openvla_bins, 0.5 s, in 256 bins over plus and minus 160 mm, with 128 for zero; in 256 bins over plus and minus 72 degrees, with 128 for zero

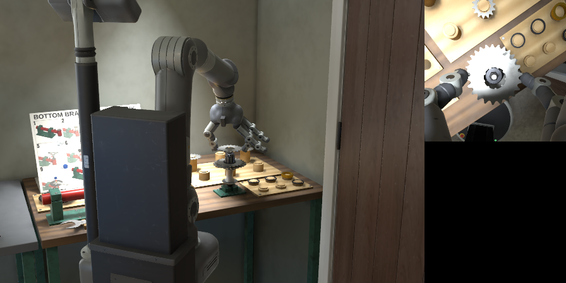R 62 16 1891, 11 83 55, 97 3 -23, 83, tips 0 -55 176, 30 123 158, 0 51 178, -30 123 159. Base. Camera 683, -1 -96 -26

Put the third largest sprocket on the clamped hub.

128 137 131 128 128 128 115 128 128 128 128 128 128 128 128 128 128 128 128 128 128 128
